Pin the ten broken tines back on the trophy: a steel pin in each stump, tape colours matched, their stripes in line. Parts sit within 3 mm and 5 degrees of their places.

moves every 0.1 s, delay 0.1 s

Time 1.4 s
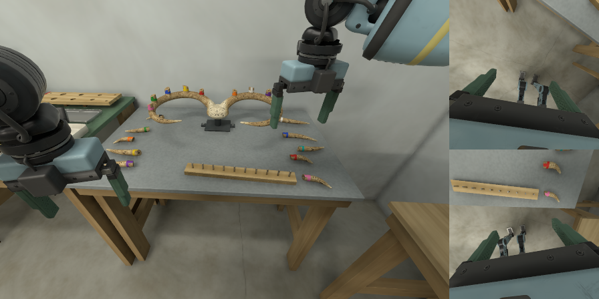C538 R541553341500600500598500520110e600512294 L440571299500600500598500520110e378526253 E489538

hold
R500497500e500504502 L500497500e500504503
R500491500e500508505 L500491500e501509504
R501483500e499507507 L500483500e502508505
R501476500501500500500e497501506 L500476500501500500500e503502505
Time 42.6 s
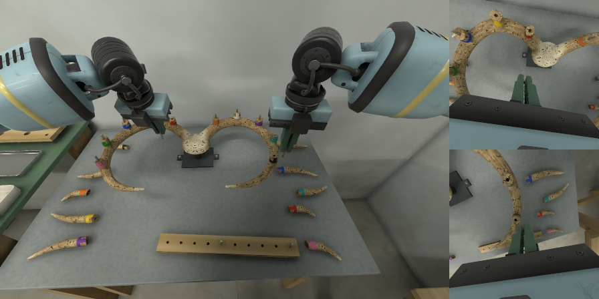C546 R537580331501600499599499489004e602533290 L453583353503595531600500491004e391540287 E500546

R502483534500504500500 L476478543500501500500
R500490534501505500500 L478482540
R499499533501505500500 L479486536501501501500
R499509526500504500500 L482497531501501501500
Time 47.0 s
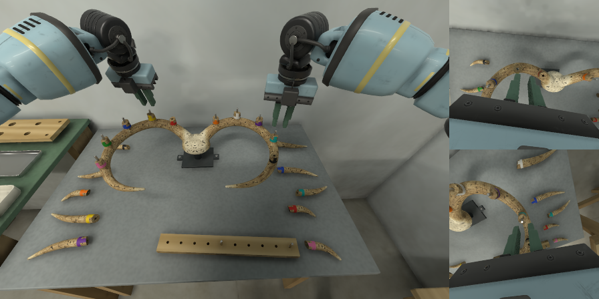C546 R538578349500600500598500481017e592531294 L441578374503596529599500489017e401537292 E500546

R502502472500496500500 L526513461498498500500
R503509469500496500500 L529516458498499500500
R503515467499496500500 L530517456498499500500e492504496
R503518466499497500500 L529516456498499500500
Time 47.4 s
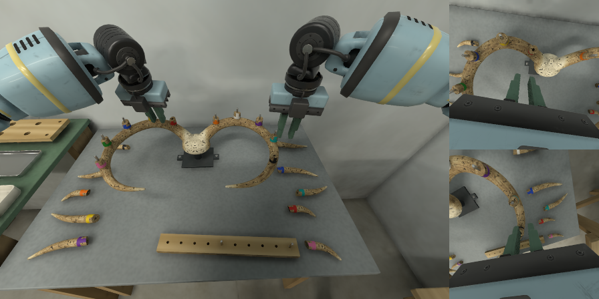C546 R539580337500600500599500486017e599532291 L452583359502596527600500491017e396540290 E500546

R503519466500497500500 L530516456498499500500
R503519465 L530517456498499500500
R502519466499498500500 L530516457499499500500
R502520466499498500500e514505491 L530516456499499500500
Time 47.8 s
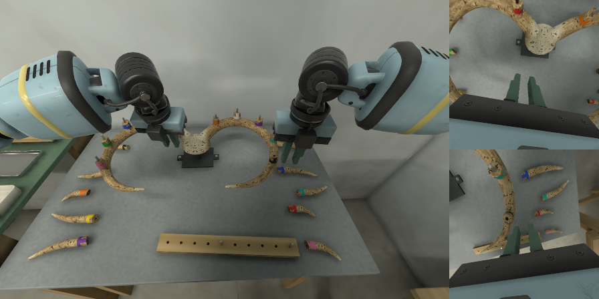C546 R540588323500600500599500490017e607536287 L464590340502597525600500493017e395542290 E500546

R503520467500498500500 L529517456498499500500
R503520467500498500500 L529518456498499500500
R502521467 L529517457
R503522468499499500500 L529518457499499500500e521508509
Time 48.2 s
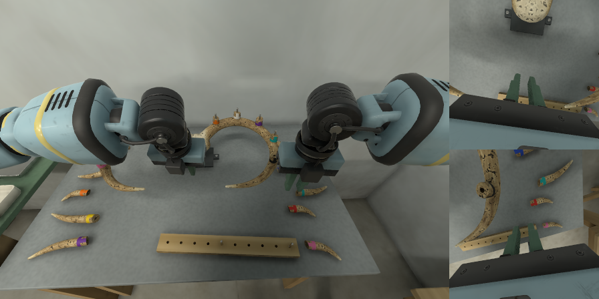C546 R541597308500600500600500493017e613539283 L477597321501597524600500494017e400545292 E500546

R503523468500498500500 L529519457498499500500e526508510
R503524469500498500500 L529520458498499500500
R502525470500498500500 L529521458499499500500
R502525475 L526522461499499500500
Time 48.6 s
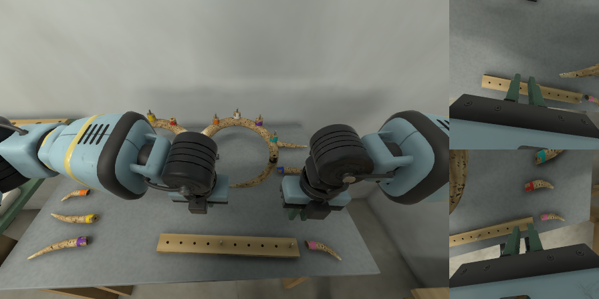C546 R542607294500600500600500495017e617544280 L489605302501598522600500496017e410549296 E500546

R501524481500499500500 L522523468499499500500
R500521489 L516523478
R500517496 L508522488
R500512499 L502516496
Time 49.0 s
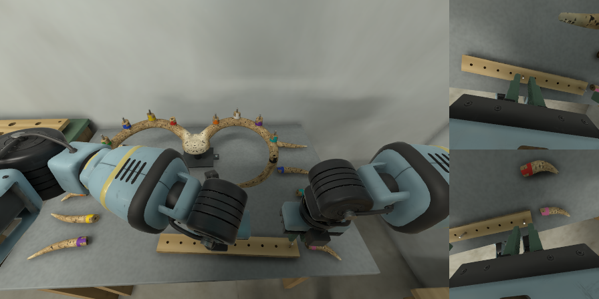C546 R542617287500600500600500496017e618551278 L498616290500598521600500497017e423558298 E500546

R500506500
L500501501
hold
hold
L500500500
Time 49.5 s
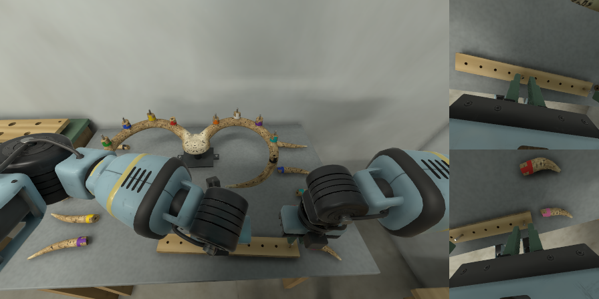C546 R542618287500600500600500496017e618552278 L498618290500598521600500497017e423559298 E500546

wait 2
R500509500e498502501 L500508500499500500500
R499517500500499500500e497505502 L500517499
R499520500 L499520499
R499517500 L500517500
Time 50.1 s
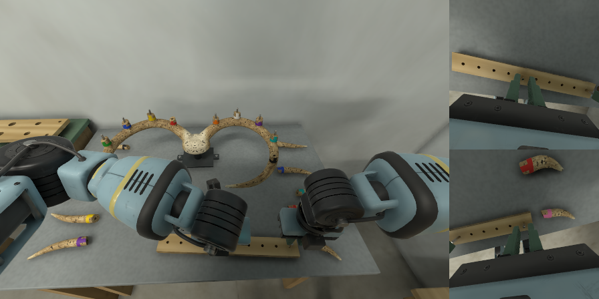C546 R542622287500600500600500497017e618553278 L498621290500598520600500497017e423561297 E500546

R500510500 L500510500
L500504499
hold
R500501500500500500483 L500500500500500499483
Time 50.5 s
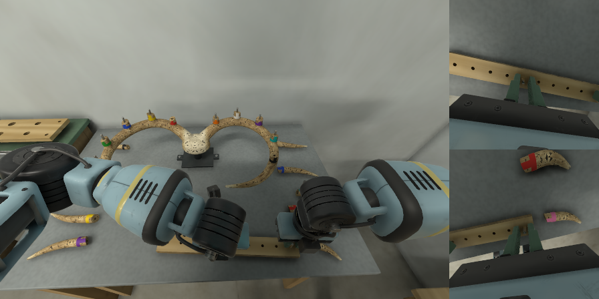C546 R542626287500600500600500497017e617555278 L498626289500598520600500497017e423564297 E500546

hold
R500500500
hold
hold
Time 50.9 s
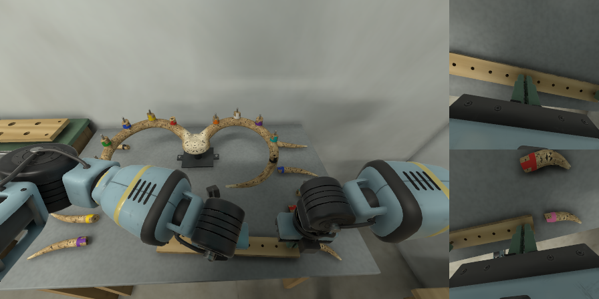C546 R542627287500600500600500497004e617555278 L498626289501598520600499497004e423564296 E500546

hold
R500492500 L500489500
R500484500 L499477502
R499476503500501500500 L494471512
R498472506500503500500 L489471522
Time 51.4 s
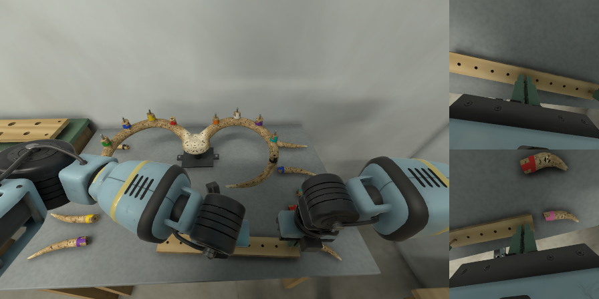C546 R542623287500600500600500497004e618554278 L498621290501598520600499497004e422561297 E500546

R497469512499504499500 L483471533500501501500
R496468518499505499500 L480472540
R496467522500506500500 L479473544500501500500
R496468523500506500500e493481506 L479474545
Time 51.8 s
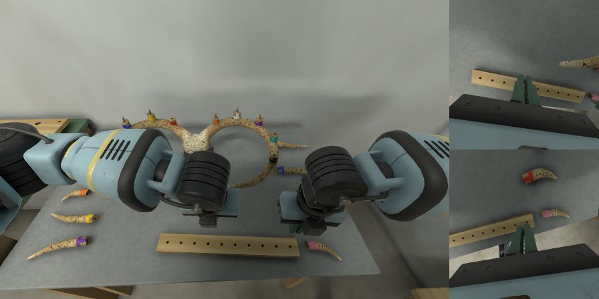C546 R541611292501600499600499492004e617547280 L491609303501598520600500496004e414552297 E500546

R495470523500506500500e491481507 L478475544500501500500
R494470525500506500500 L478476545
R495471525500506500500 L478477546501501500500
R495471525500506500500 L478477546501502500500
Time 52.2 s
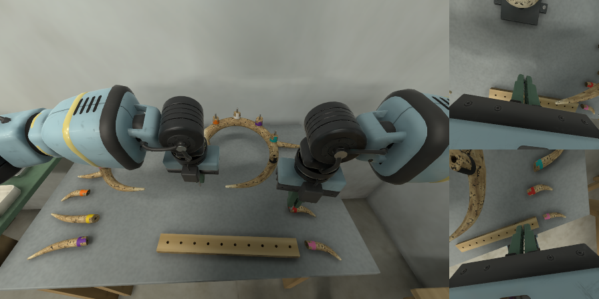C546 R539597303500600499598499483004e613540283 L482598322501598520600500495004e406546295 E500546

R495471526501506500500 L478477545
R495471526501506500500 L477478546
R495472526500506500500 L477478546500501500500
R495474526500506500500 L478478546
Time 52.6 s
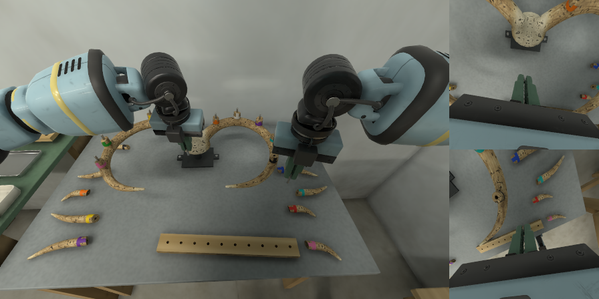C546 R537585314500600500596500474004e609534286 L472589342502598520600500493004e404541294 E500546

R495476525500505500500 L478478545
R495480522500505500500 L478478545
R496488521e487491506 L480481542501501500500
R496497521501503500500 L482485539
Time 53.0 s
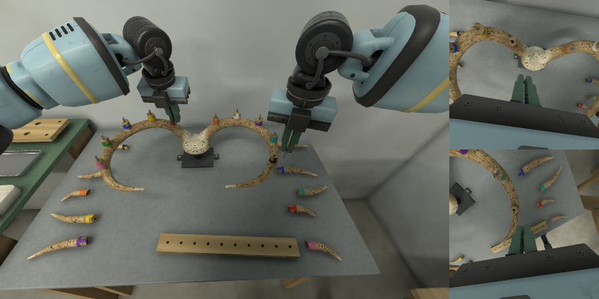C546 R534574325500600499594499465004e601529290 L461578364502598520600499492004e411535296 E500546

R497507518500503500500 L484496534501503501500
R497514513500502500500 L487507529501504501500
R498517507500502500500 L491517519
R499515502 L496521509
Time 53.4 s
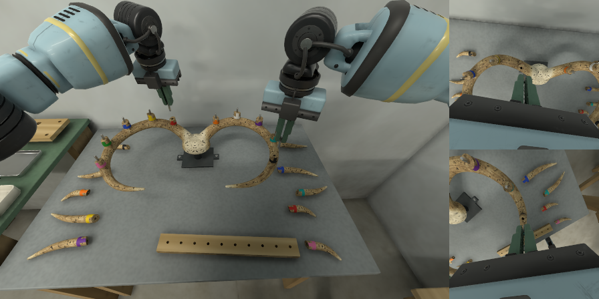C546 R533576332501600499593499462004e598530291 L455577376503598520599500488004e418535298 E500546

R500508500 L499515503
R501503500 L500505501500501500500
hold
L500501499500500500500
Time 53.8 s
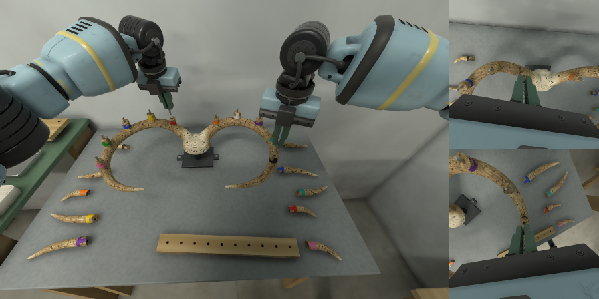C546 R533580332501600499592499461004e598532292 L454583379502598521599500487004e419537298 E500546

hold
L500500500
hold
hold
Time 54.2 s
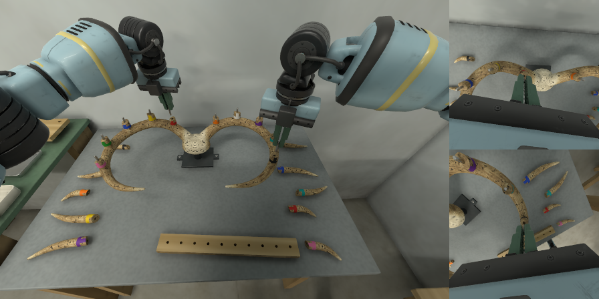C546 R533580332501600499592499461004e598532292 L454583379502598521599500487004e419538298 E500546

R499501500 L500501500
R499503499 L501503500
R499505499 L501506500
R500506500 L501506500
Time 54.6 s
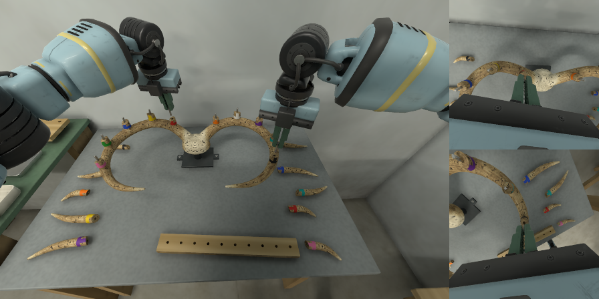C546 R533581332501600499592499461004e598532292 L454584379503598521599500487004e419538298 E500546

R500506500 L500506500
R500505500 L500505500
R500505500 L500505500
R500505500 L500505500
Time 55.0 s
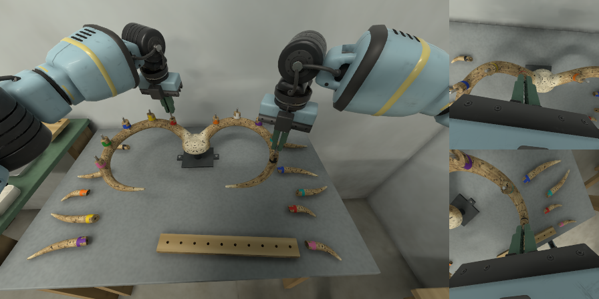C546 R533584332501600499592499461004e598534292 L455586379503598521599500487004e419539298 E500546

R500505500 L499506500
R500505500 L500506500
R500506500 L500506500
R500506500 L500506500
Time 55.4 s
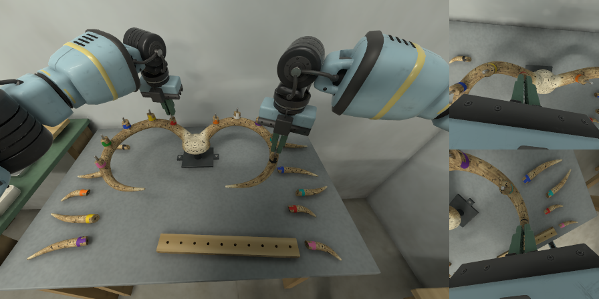C546 R533586332501600499592499461004e598535292 L455589379503598521599500487004e419540298 E500546

R500505500 L500506500
R500505500 L500506500
R500504500 L500504500
hold
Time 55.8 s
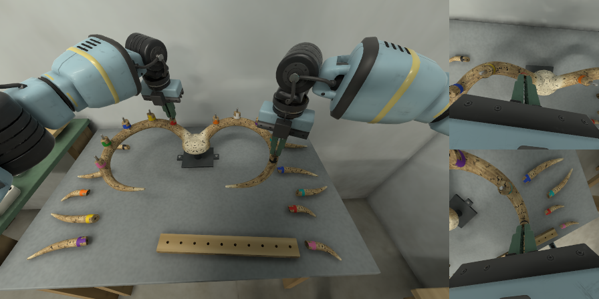C546 R533588332501600499592499461004e598536292 L455591379502598521599500487004e418542298 E500546

hold
R500501500500500500513 L500501500500500500513
hold
hold
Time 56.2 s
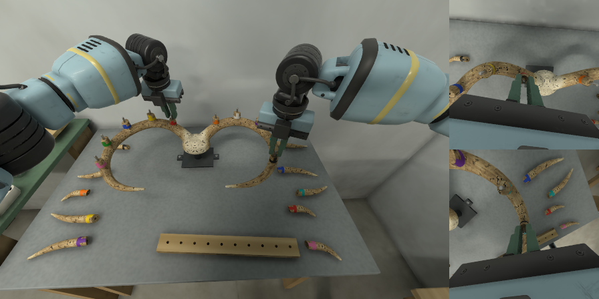C546 R533589332501600499592499461016e598536292 L454591378502598521599500487017e418542298 E500546

hold
R500495500 L500494500500499500500
R500487500 L499483500499498499500
R500479499499503502500 L495476497497494497500
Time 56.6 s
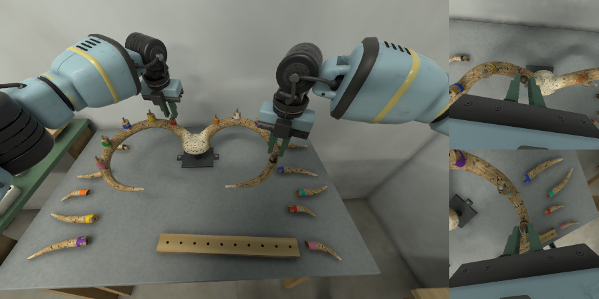C546 R533587332501600499592499461017e598536292 L454590378502598521599500488017e418541298 E500546

R502475497497507505500 L487477492495489496500
R507478495496510507524 L479481488494485494524
R512484492495511507500 L473485486493484494500
R516494489495511507500e524500486 L469489484492483493500
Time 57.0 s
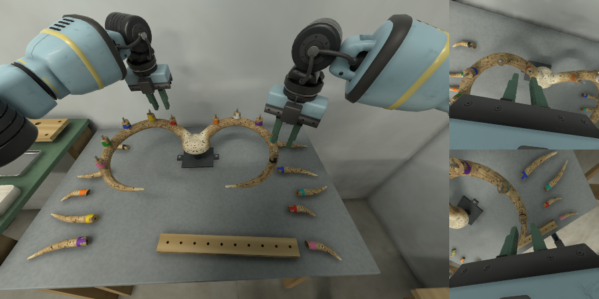C546 R535578331493600496587504451033e601533290 L448581375506599514600493505031e415537297 E500546

R520503487495511508500 L467492482493484493500
R521510488495511508500 L464496481493484494500
R517515490494510508500 L464498481493484494500
R513518492494511508500 L464500482493484494500
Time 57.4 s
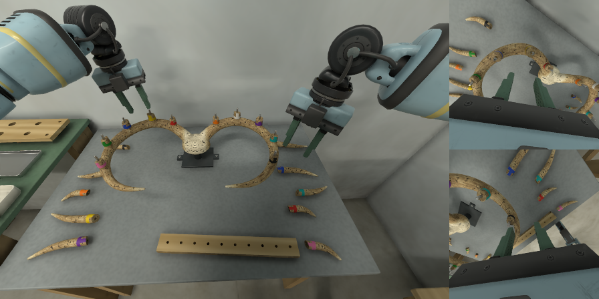C546 R543580326480598490577509437041e612535284 L433578368513599506594485530041e403537293 E500546

R509518493495511507500 L464503482492484494500
R508516494495511507500 L465505482492484493500
R507516495495511508500 L465507482493483493500
R507516496495511508500 L467509482493483494500
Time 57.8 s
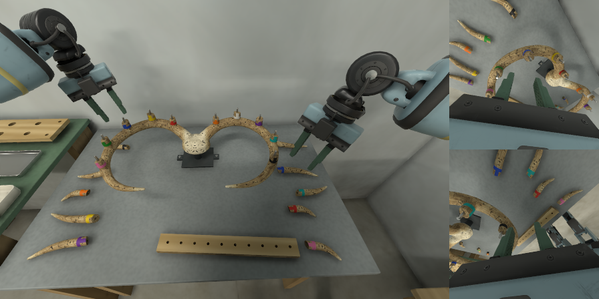C546 R547587323468594487565512425041e620542277 L418579360522597500582481554041e391539287 E500546

R507516496495511508500 L469512482493484494500
R507516496495511508500 L470514483493484493500
R506516496494511507500 L472517483493484493500
R506516496494511507500 L473518484493484494500
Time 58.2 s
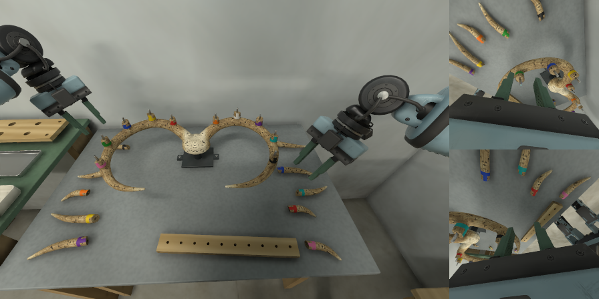C546 R550594321455588487550513414041e626547271 L405584352532595497564481574041e380544279 E500546

R507517496495511508500 L475520484493484494500
R507518496495511508500 L477522484493484493500
R507518496495511508500 L478524484493484493500e485508482
R508519496495511508500e510506484 L478525485493484493500
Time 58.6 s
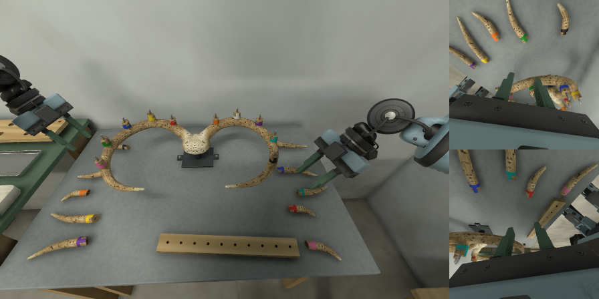C546 R553601319443581488534510406041e630552265 L394593345542591496543484589041e373548271 E500546

R509520496495511508500 L478526484493484494500
R509523495495511507500 L479529483493484494500
R510526495495511507500 L479532482493484493500
R512527495495510507500 L478535481493484493500
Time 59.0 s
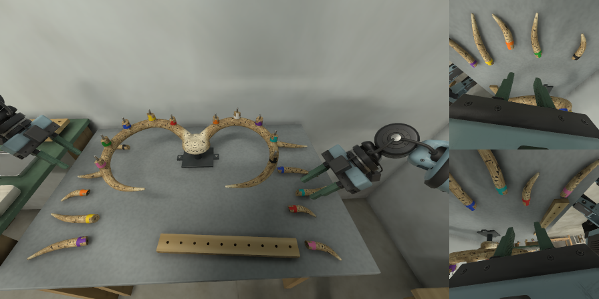C546 R556611317433574493517505402041e634555258 L385605338551586498519491598041e368552264 E500546

R513529494496509507500 L477538480494485494500
R511526495497507505500 L480534482495488495500
R509520496498504503500 L484527486496492497500
R506512498 L490517491498496499500
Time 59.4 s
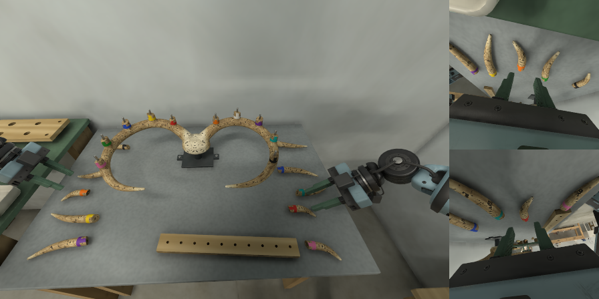C546 R561622315426567497505501400041e636559252 L376620330558581502498499600041e364558257 E500546

R503506499500501500500 L496508496
L499502499500500500500
R500500500500500500500
hold
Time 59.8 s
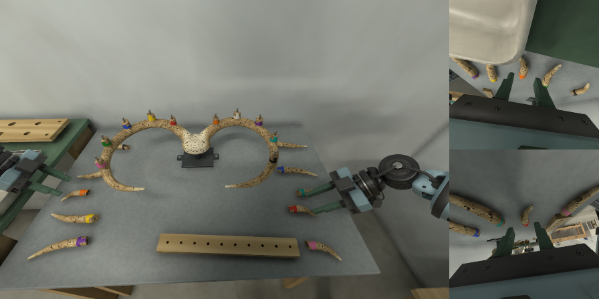C546 R563624314426567498503500400041e636560251 L374623328559581502496500600041e364560255 E500546

hold
R489509499 L509510501
R479518498500499500500 L517521501
R475521498 L520525500
R478518499499499500500 L517522500
